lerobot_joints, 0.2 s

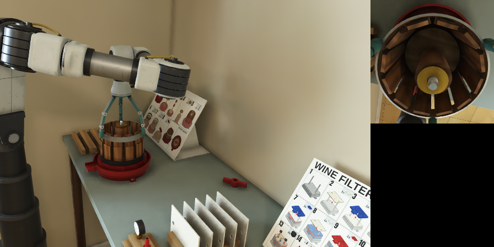R joints 76 48 -84 118 -100 91 13, 387 -125 172, 0 0 -100, -55 -84 0, 168, tips 0 -89 199, 77 46 200, -80 47 199. Torso joints 491. Base. Camera -320 -1073 674, 70 61 -37, 67 -74 6
{"j1.pos": 76.1, "j2.pos": 47.9, "j3.pos": -83.8, "j4.pos": 118.4, "j5.pos": -100.4, "j6.pos": 91.1, "j7.pos": 13.3, "grip.pos": 96, "thumb_x.pos": 0.0, "thumb_y.pos": -88.8, "thumb_z.pos": 199.5, "index_x.pos": 77.5, "index_y.pos": 46.0, "index_z.pos": 199.9, "middle_x.pos": -80.0, "middle_y.pos": 46.9, "middle_z.pos": 199.3, "t1.pos": 490.6, "forward.pos": 0.0, "left.pos": 0.0, "turn_left.pos": 0.0}

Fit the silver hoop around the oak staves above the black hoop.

{"j1.pos": 75.4, "j2.pos": 47.8, "j3.pos": -84.1, "j4.pos": 118.3, "j5.pos": -101.2, "j6.pos": 90.5, "j7.pos": 13.2, "grip.pos": 88, "thumb_x.pos": 0.0, "thumb_y.pos": -69.2, "thumb_z.pos": 203.4, "index_x.pos": 50.5, "index_y.pos": 30.2, "index_z.pos": 205.6, "middle_x.pos": -53.1, "middle_y.pos": 30.3, "middle_z.pos": 205.3, "t1.pos": 490.6, "forward.pos": 0.0, "left.pos": -0.1, "turn_left.pos": 0.0}
